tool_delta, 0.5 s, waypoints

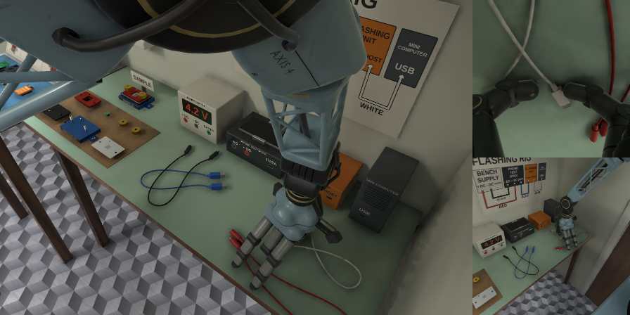R 138 670 413, 0 100 0, -79 0 -62, 30, tips 0 -28 158, 30 125 157, 0 25 160, -30 124 157. Camera 676, 2 69 72, 100 -3 0

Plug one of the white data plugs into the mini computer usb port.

R487488494500500500501t500500500i500500500m500501500r500499500
